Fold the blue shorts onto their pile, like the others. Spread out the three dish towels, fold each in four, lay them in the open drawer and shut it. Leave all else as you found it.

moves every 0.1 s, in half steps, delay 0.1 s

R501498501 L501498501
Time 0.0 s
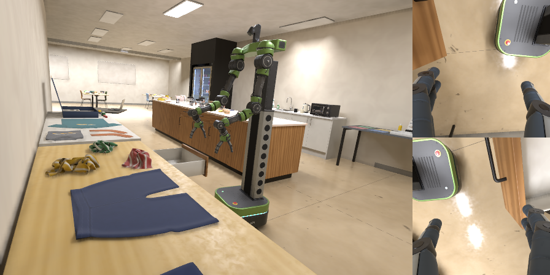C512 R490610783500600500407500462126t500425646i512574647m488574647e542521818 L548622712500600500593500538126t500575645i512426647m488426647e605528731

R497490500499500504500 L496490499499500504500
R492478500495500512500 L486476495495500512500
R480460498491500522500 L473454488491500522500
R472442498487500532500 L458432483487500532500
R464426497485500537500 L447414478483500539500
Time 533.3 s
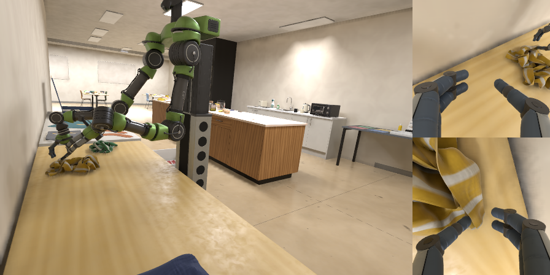C512 R286611577464593492409463482030t500476645i512523646m488523646e368538614 L361569492425566505507500600041t500530646i512471647m488471646e462550531

R506484497493478529500t500499500i500501500m500501500
R504486496491480527500i500500501m500501500
R504488496491480527500t500498501i500501501
R501490496490480529500
R501494496490478529500
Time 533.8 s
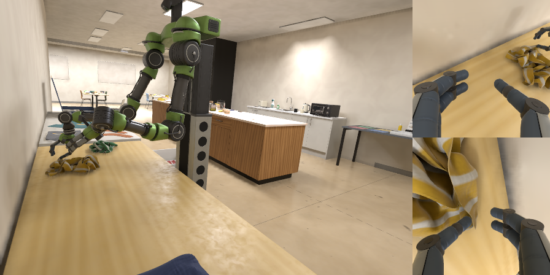C512 R286609575449584481421446472030t500476646i512523647m488523646e379544618 L361569492425566505507500600041t500530646i512471647m488471646e462550531

R498498496490478526500
R494504495491482522500
R493508493494488516500
R491512492
R490512493
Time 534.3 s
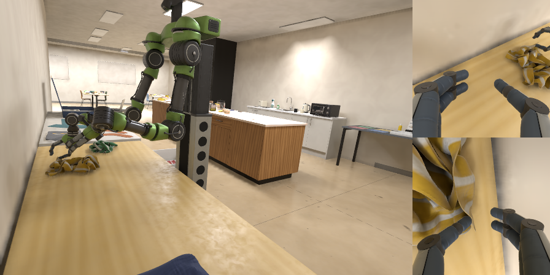C512 R285609574441575471432434467030t500476646i512523647m488523646e384546621 L361569492425566505507500600041t500530646i512471647m488471646e462550531

R493506496499498501500
hold
R501500501
hold
hold
hold
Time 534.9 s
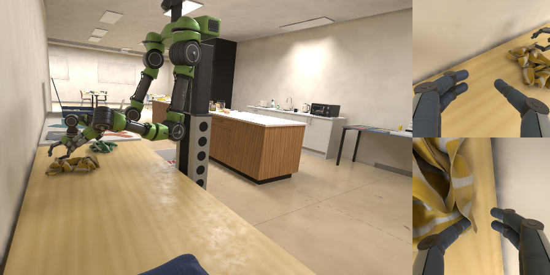C512 R284610573440574470433433467030t500476646i512523647m488523646e383546621 L361569492425566505507500600041t500530646i512471647m488471646e462550531

R503502497t500501500i500499500
R504504493t500504499i500497499m500498500
R505506488t500502500i500498500
R502506489t500505498i500496499m500497499
R500506494t500499500i500499500m500499500
R494506500t500499500
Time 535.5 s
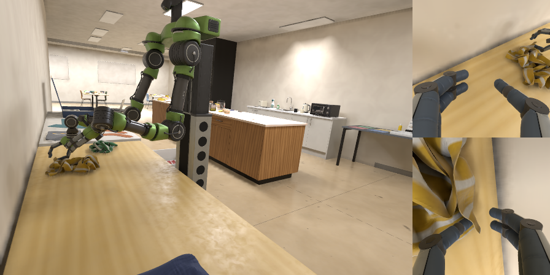C512 R284612572440575470433433467025t500479645i512521646m488521646e383546620 L361569492425566505507500600041t500530646i512471647m488471646e462550531

R493506505t500498501m500500501
R492506506
R493502505i500501500
hold
hold
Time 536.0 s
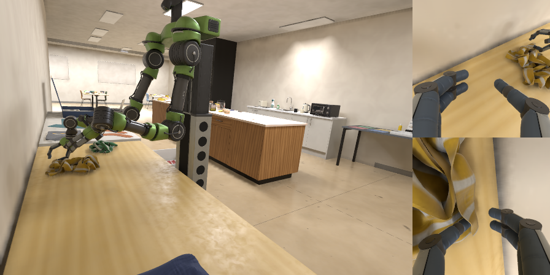C512 R283613572440575470433433467026t500478645i512520646m488521647e381545620 L361569492425566505507500600041t500530646i512471647m488471646e462550531

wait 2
R503500503t500502500i500498500m500498500
R503502503t500505499i500497500m500496499
R503504503t500503500m500497500
R504504501t500505498i500497499m500496499
R504504501t500513495i500490497m500490497
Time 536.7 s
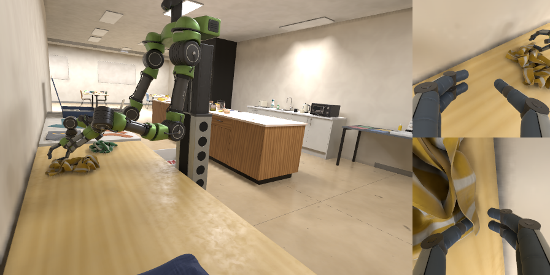C512 R283614572440574470433433467019t500482645i512518646m488517646e381545620 L361569492425566505507500600041t500530646i512471647m488471646e462550531

Rt500503501i500496501m500496501
R504502501t500500502m500498501
Rt500497502i500501501m500501501
Rt500508496i500493497m500493497
R503500503t500502500i500496500m500497500
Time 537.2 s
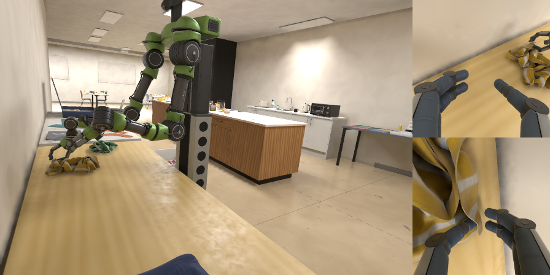C512 R283614572440575470433433467010t500486645i512514646m488513646e382545620 L361569492425566505507500600041t500530646i512471647m488471646e462550531

Rt500505499i500495499m500496499
Rt500512495i500490496m500490496
Rt500500501i500499500m500499500
Rt500505497i500494498m500495498
Rt500514493i500488495m500488495
Rt500520488i500483492m500483492
R503500500t500520488m500483492
Ri500483492
hold
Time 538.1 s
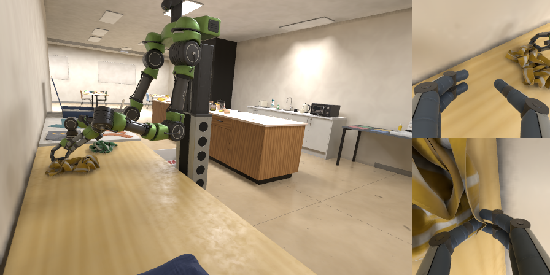C512 R283615573440575470433433467000t500494642i512506644m488505644e382545620 L361569492425566505507500600041t500530646i512471647m488471646e462550531

R501498501t500520488
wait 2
R501498501
hold
R501490501e499492499 L501490501e497492497
R501476501e499478499 L501476501e497478497
R501458501e499462499 L501458501e497462497
R501442501e500450500 L501442501e497450497
R503434500e500444500 L503434500e497444497
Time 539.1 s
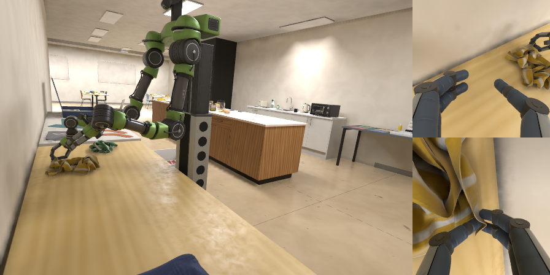C512 R283612573440574470433433467000t500494642i512505645m488505644e382543620 L361566492425566505507500600041t500530646i512471647m488471646e462548531

R503432500e500442500 L503432500e497442497
R503436500e499442499 L503436500e497442497
R501442501e499442499 L501442501e499442499
R501442501e499442499 L501442501e499442499
R501442501e499442499 L501442501e499442499
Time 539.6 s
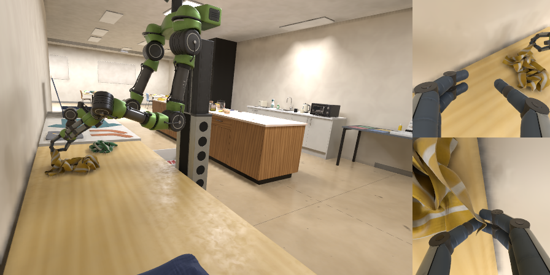C512 R283598573440575470433433467000t500494642i512505645m488505644e382530620 L361553492425566505507500600041t500530646i512471647m488471646e461535531

R501440501e499442499 L503440503e499442499
R501444501e499442499 L503444503e499442499
R501454501e494440497 L501456501e500444500
Re494458497 L501472501e500460500
hold
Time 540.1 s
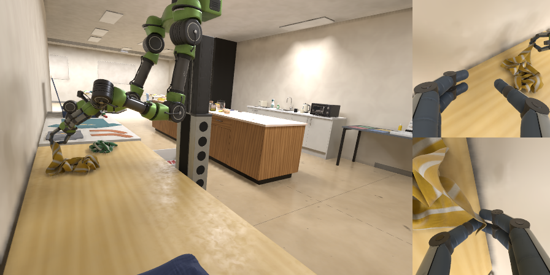C512 R283589573440575470433433467000t500494642i512505645m488505644e382521620 L361543492425566505507500600041t500530646i512471647m488471646e461526531

hold
hold
hold
hold
hold
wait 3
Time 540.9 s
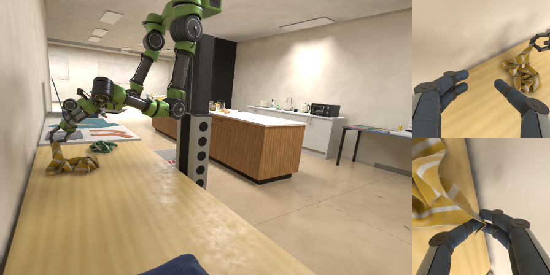C512 R283587573440575470433433467000t500494642i512505645m488505644e382518620 L361541492425566505507500600041t500530646i512471647m488471646e462523531

R504486498502496504500 L503498506500500503500
R508472497503490508500 L506498511500502506500t500498500i500501500
R514452494508480515500 L509498519500502508500t500499500m500501500
R519436491511472521500 L511498526502502513500
R521424489514468523500 L513500531502502515500
R522418488515466525500 L513500533502504515500
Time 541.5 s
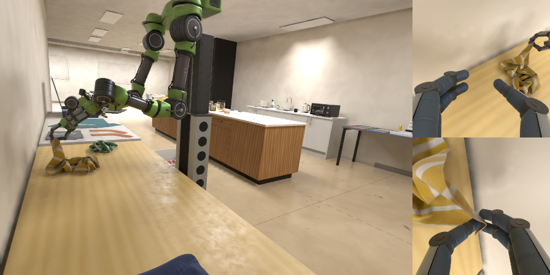C512 R285582572438572467440431460000t500494642i512505645m488505644e386519621 L361541494423563506508500600039t500529646i512472647m488472646e464524533

R521416486515466525500 L513500533501504517500
R521418486517468526500 L511500532501504517500
R521416486517468526500 L513500533502502515500
R522414485517468526500 L511500535502502515500
R522410485518468528500 L513500536502502515500
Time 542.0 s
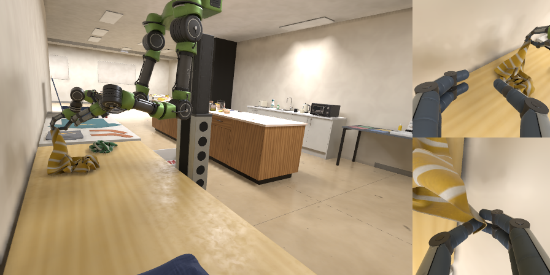C512 R288566569435565461464428441000t500494642i512505645m488505644e393522623 L363542501416554509510499600039t500529646i512472647m488472646e469524538

R525410485518470528500 L514500538502502515500
R525408485518470528500 L514500538502502515500
R525406485518472528500 L514500538502500515500t500499500i500501500
R525404485520472529500 L513500539502500515500m500501500
R523402483521472530500 L512500541501500517500
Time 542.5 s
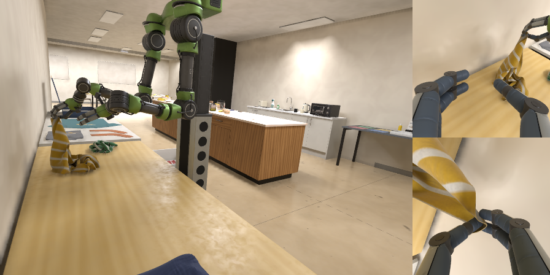C512 R293548565433559454490432427000t500494642i512505645m488505644e398523625 L366542508411545510511499599039t500529646i512472647m488472646e475524544

R525398482521474530500 L512500543501500517500
R528396482524476530500 L509500543502500515500i500501500m500501500
R529392480524478530500 L506502544502498515500
R527390479524478530500 L502502545502498515500
R526388478523480532500 L501502547502498515500
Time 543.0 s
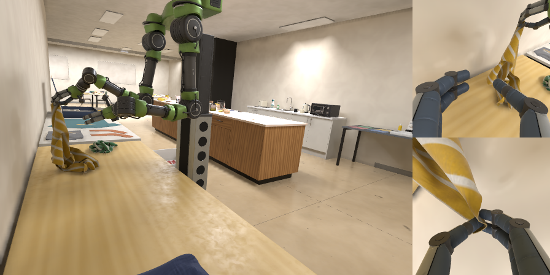C512 R297528561430553451516445418000t500494642i512505644m488505644e401523625 L367541516407536510511499599037t500528646i512473647m488473646e482523550

R527386476523480532500 L498502547501498514500t500499500
R529384475521484530500 L496502548501496514500
R529384475522486529500 L495504550501496514500
R527384476522488529500 L495502550502496513500
R529386475521490527500 L495502550500496511500i500501500m500501500
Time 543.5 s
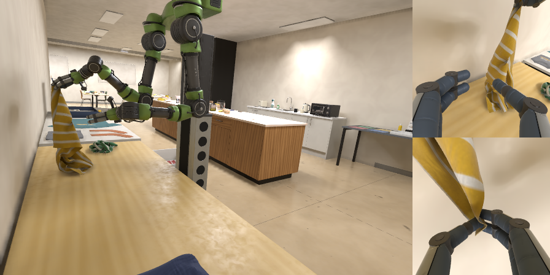C512 R302506556427546450536464414000t500494642i512505644m488505644e399522621 L366542525404526508508499600036t500527646i512474647m488474646e488522553

R527386473520492526500 L494502548500494511500
R527386473518496525500 L494502548500494511500
R529384475518498525500 L494502548499494510500
R529384475518500522500 L495502547499494510500t500499500
R529384475516500521500 L496502548499494507500
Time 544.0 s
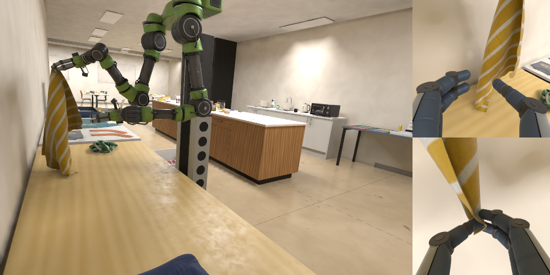C512 R307484551422540452545484412000t500494642i512505644m488505644e395520611 L365542534402519505505499600035t500527646i512475647m488474646e495521553

R527388476515502519500 L496502548499492507500
R525404479512502516500 L496500543
R519422485508502512500 L497500536499496504500
R514450491505502507500
L499500513499498501500
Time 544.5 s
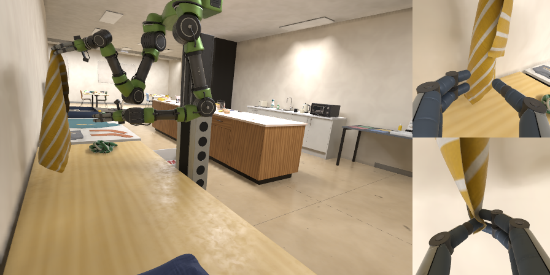C512 R312462546417535457546499411000t500494642i512505645m488505644e391513596 L364543543401514500500500600034t500526646i512475647m488474646e500519550

hold
hold
hold
hold
hold
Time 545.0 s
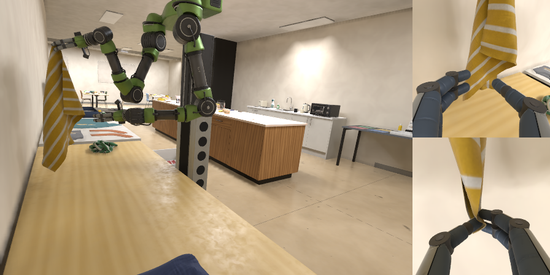C512 R312460546416534458545500411000t500494642i512505645m488505644e390513595 L363543544401514499499500600034t500526646i512475647m488474646e501519549

hold
hold
L502498504
hold
hold
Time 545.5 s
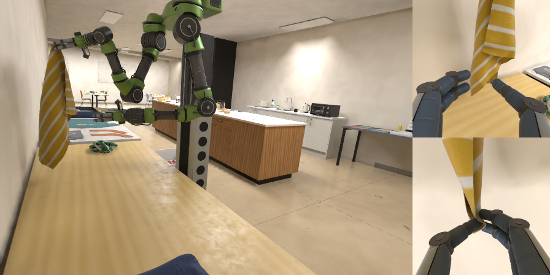C512 R312460546416534457545500411000t500494642i512505645m488505644e390513595 L363543544401514499499500600034t500526646i512475647m488474646e501519549

L501498501
L501498501
hold
hold
hold
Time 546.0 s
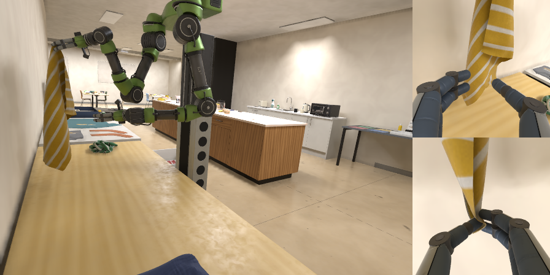C512 R312460546416534457545500411000t500494642i512505645m488505644e390513595 L363543544401514499499500600034t500526646i512475647m488474646e501519549

hold
hold
hold
hold
hold
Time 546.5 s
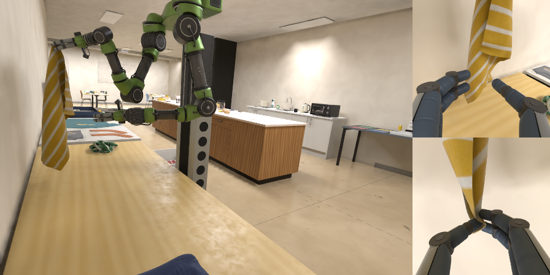C512 R312460546416534457545500411000t500494642i512505645m488505644e390513595 L363543544401514499499500600034t500526646i512475647m488474646e501519549

hold
hold
hold
hold
hold
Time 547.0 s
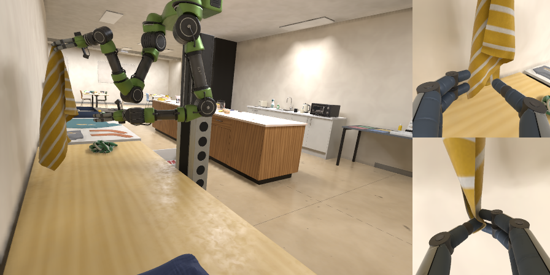C512 R312460546416534457545500411000t500494642i512505645m488505644e390513595 L363543544401514499499500600034t500526646i512475647m488474646e501519549

hold
hold
hold
hold
hold
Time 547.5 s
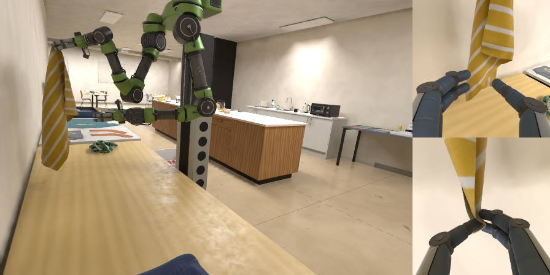C512 R312460546416534457545500411000t500494642i512505645m488505644e390513595 L363543544401514499499500600034t500526646i512475647m488474646e501519549

hold
hold
hold
hold
hold
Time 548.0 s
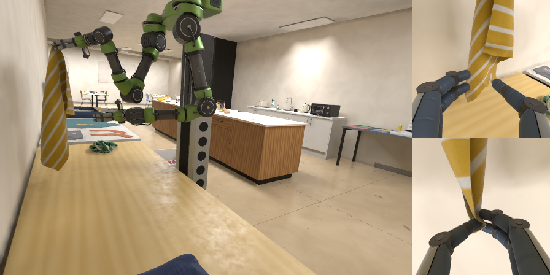C512 R312460546416534457545500411000t500494642i512505645m488505644e390513595 L363543544401514499499500600034t500526646i512475647m488474646e501519549

hold
hold
hold
hold
hold
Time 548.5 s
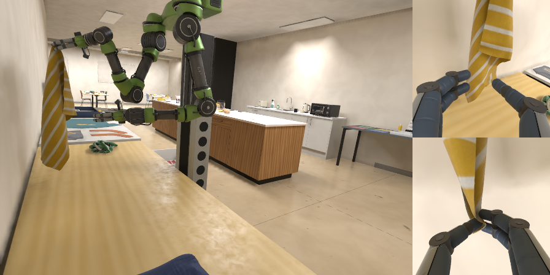C512 R312460546416534457545500411000t500494642i512505645m488505644e390513595 L363543544401514499499500600034t500526646i512475647m488474646e501519549

hold
hold
hold
hold
hold
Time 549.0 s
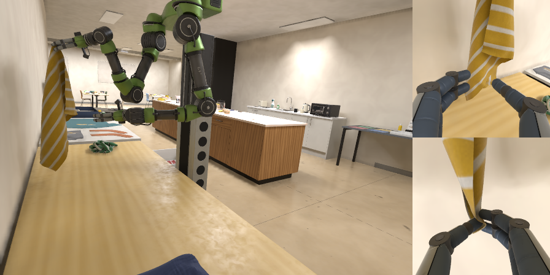C512 R312460546416534457545500411000t500494642i512505645m488505644e390513595 L363543544401514499499500600034t500526646i512475647m488474646e501519549

hold
hold
hold
hold
hold
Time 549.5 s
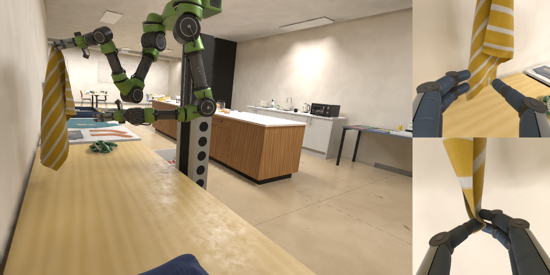C512 R312460546416534457545500411000t500494642i512505645m488505644e390513595 L363543544401514499499500600034t500526646i512475647m488474646e501519549

hold
L500498500500502500500
L495498493501508501500
L489494482500516503500
L483492465500526503500
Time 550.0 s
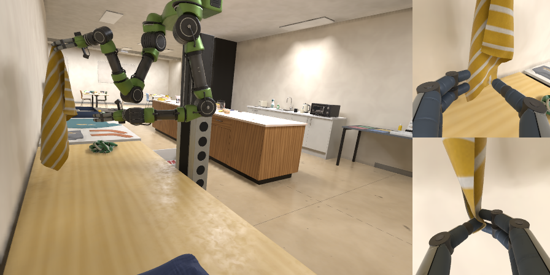C512 R312460546416534457545500411000t500494642i512505645m488505644e390513595 L363543544401514501501500600034t500526646i512475647m488474646e500520549

L478490453500536503500
L473488443499542501500
L471488440499544501500i500501500m500501500
L465488446499546501500
R503498503 L458490454501546501500t500499500m500500501
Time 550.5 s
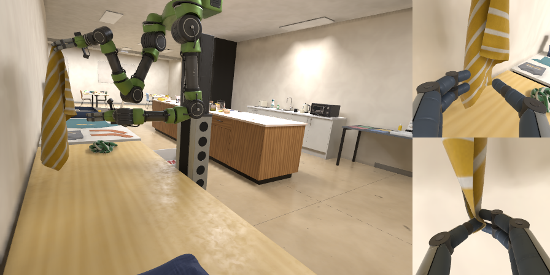C512 R312460546416534457545499411000t500494642i512505645m488505644e390513595 L359541535403512523523500597034t500526646i512475647m488475646e483523548

L454490461501546501500m500501500
L453490465501544501500
L461492472500538500500
L469492477500532500500
L481494488
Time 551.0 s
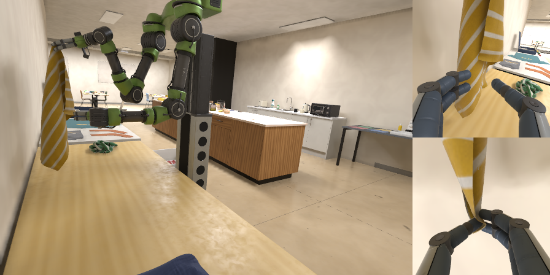C512 R312460546416534457545500411000t500494642i512505645m488505644e390513595 L349539527416510553553500585032t500525646i512475647m488476646e457522531

L491496495
hold
hold
hold
hold
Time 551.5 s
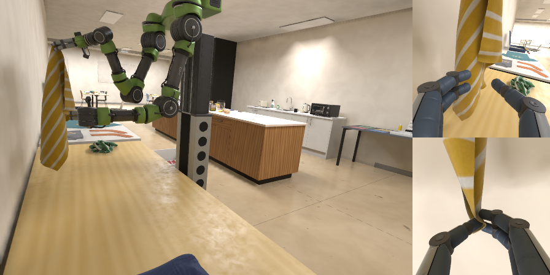C512 R312460546416534457545500411000t500494642i512505645m488505644e391513595 L348539526419511558558500581032t500525646i512475647m488476646e453521528

R500498503501494501500 L500498503
R500498503501488501500 L499496504i500501500
R502498504500480500500 L498494509499498501500
R502498507500476500500 L495492512
R502498507500472500500 L493492513500496500500
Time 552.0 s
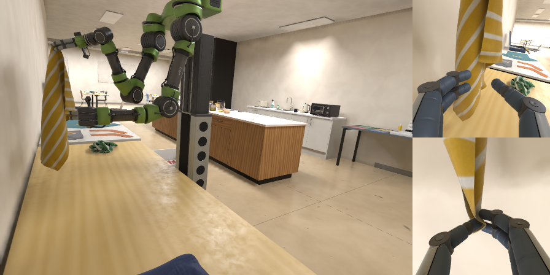C512 R312460545418534454549500413000t500494642i512505645m488505644e390513596 L347539526419511558558500581032t500525646i512476647m488476646e453521528

R502498507499468501500 L493492513500496500500
R500498506499468501500 L495492512500494500500
R500498506499468501500 L495492512m500501500
R499500504500468500500 L495492512500496500500
R500498506500468500500 L495490512500496500500
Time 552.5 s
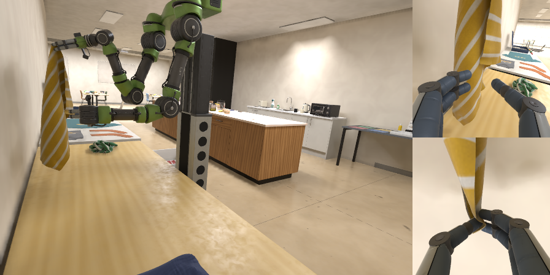C512 R312460546429534438566500425000t500494642i512505644m488505644e389516602 L346538528417511555556500583032t500525646i512476647m488476646e454522530

R499498504500468500500 L495490512500496500500
R500498506500468500500 L495492512500496500500
R500498506500468500500 L495492512500496500500
R500498506500468500500m500484492 L495492512501496501500
R500498503499468501500 L495490512501494501500
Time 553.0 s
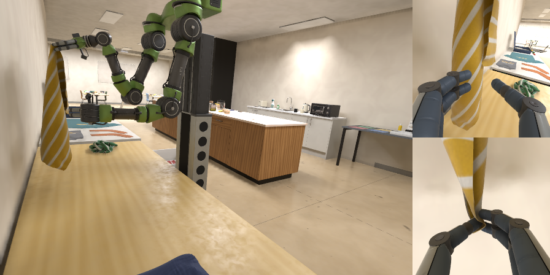C512 R312460546444534424581500441000t500494642i512505644m488505644e386517607 L344536530416511553554500584031t500525646i512476647m488476646e455522531

R500498503499468501500 L496492513t500499500i500501500
R500498503500468500500 L495492512500496500500
R499498504500468500500 L495492512500496500500
R500498503500472500500 L496492510
R500498503500478500500 L498494509500496500500
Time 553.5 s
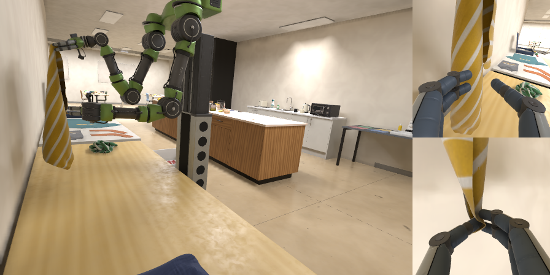C512 R312460546462534414591500460000t500494642i512505644m488504644e383517612 L343535532414510551551500586030t500524646i512477647m488476646e456523532

R503498503499486501500
hold
L501498501
hold
hold
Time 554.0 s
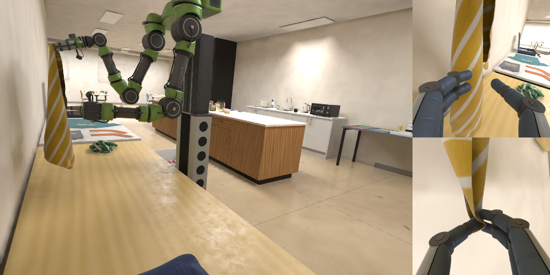C512 R312460546471533410595500469000t500494642i512505644m488504644e381516614 L342534533414510549549500587030t500524646i512477647m488476646e457523533

hold
hold
hold
hold
hold
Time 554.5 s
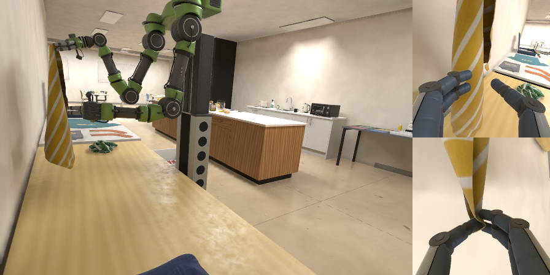C512 R312460546471533410595500469000t500494642i512505644m488504644e381516614 L342534533414510549550500587030t500524646i512477647m488476646e457523533

hold
hold
hold
hold
hold
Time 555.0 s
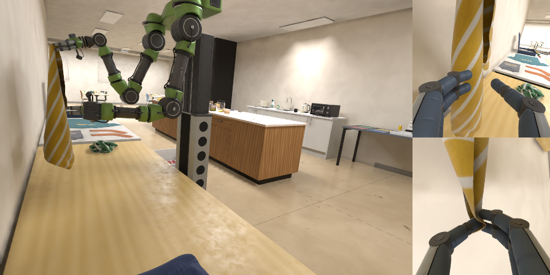C512 R312460546471534410595500469000t500494642i512505644m488504644e381516614 L342534533414510549550500587030t500524646i512477647m488476646e457523533

hold
hold
hold
hold
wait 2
L494488519499492501500t500499500
